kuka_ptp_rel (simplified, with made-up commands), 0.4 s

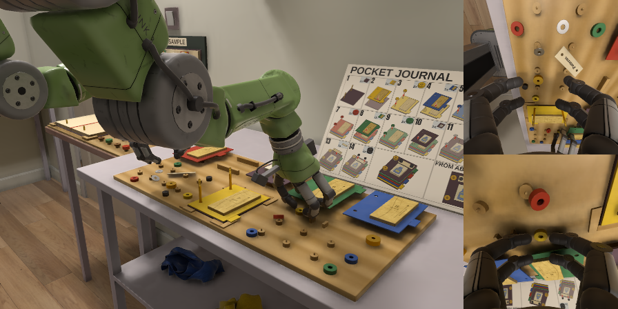R joints -16 -21 46 62 145 82 100, 502 -127 821, 35 -10 -93, 26 97 -1, 24, tips 18 -20 130, 18 20 131, -18 20 131, -18 -20 131. L joints 10 -20 30 95 63 -135 -136, 387 195 877, 0 -22 -97, 100 1 0, 63, tips 18 44 146, 18 -34 136, -18 -34 136, -18 32 133. Torso joints 814. Base. Camera -100 -529 1183, 66 68 -33, 71 -70 -2

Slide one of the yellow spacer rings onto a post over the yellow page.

R: GRIP(24.2)
L: PTP_REL {A1 -0.17, A2 0.05, A3 -0.11, A4 -0.03, A5 -0.15, A6 0.22, A7 0.00}
L: GRIP(34.7)
L: SET_thumb({thumb_x 0.0, thumb_y -14.0, thumb_z -12.0})
L: SET_index({index_x 0.0, index_y 9.3, index_z 1.0})
L: SET_middle({middle_x 0.0, middle_y 9.3, middle_z 1.1})
L: SET_ring({ring_x 0.0, ring_y -7.8, ring_z 0.3})
